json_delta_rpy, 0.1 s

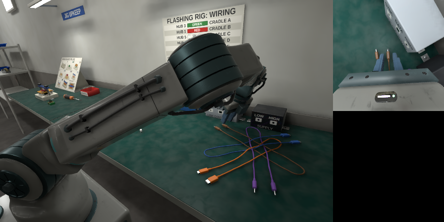R 657 -171 41, 19 38 -90, 90 -43 1, 24. Base. Camera 22 -413 382, 68 61 -40, 64 -77 -9

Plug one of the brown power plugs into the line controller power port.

{"arm": {"position": {"x": -0.1, "y": -0.3, "z": -0.5}}}
